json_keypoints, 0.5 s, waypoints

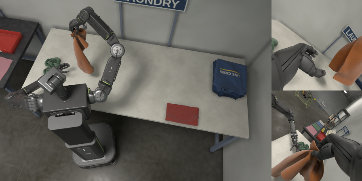R 501 -88 1362, 2 8 -100, 21 97 8, 0, tips 17 34 104, 13 49 106, 3 46 104, -11 41 102, -23 42 92. L 496 69 959, -2 -100 -9, -100 2 0, 54, tips 13 -6 104, 18 -73 105, 3 -73 105, -11 -73 102, -23 -75 92. Base. Camera -549 -325 2467, 44 -9 -89, -15 -99 2
{"right": {"points": [499.3, -97.6, 1481.5, 499.1, -97.5, 1361.1, 503.3, -77.7, 1362.8], "thumb": [17.2, 34.1, 103.8], "index": [13.3, 48.6, 105.6], "middle": [3.5, 45.6, 104.4], "ring": [-11.0, 41.3, 102.2], "little": [-23.4, 42.5, 92.2]}, "left": {"points": [498.3, 188.4, 969.4, 459.0, 69.6, 959.1, 533.1, 68.2, 959.2], "thumb": [12.6, -6.0, 104.4], "index": [17.8, -72.7, 105.3], "middle": [3.2, -72.7, 105.1], "ring": [-10.9, -73.1, 102.1], "little": [-23.5, -75.0, 91.8]}, "base": [0.0, 0.0, 0.000]}

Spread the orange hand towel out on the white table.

{"right": {"points": [499.3, -97.5, 1481.7, 499.1, -97.3, 1361.3, 503.2, -77.8, 1363.0], "thumb": [16.1, 60.3, 89.7], "index": [16.7, 31.1, 98.0], "middle": [4.0, 39.1, 101.5], "ring": [-11.0, 41.7, 102.2], "little": [-23.4, 42.4, 92.2]}, "left": {"points": [497.2, 177.4, 966.7, 456.1, 59.3, 956.5, 529.7, 56.6, 956.4], "thumb": [12.7, -6.3, 104.4], "index": [17.7, -72.4, 105.3], "middle": [3.2, -72.8, 105.1], "ring": [-10.9, -72.6, 102.1], "little": [-23.5, -73.0, 91.8]}, "base": [0.1, 0.1, 0.000]}
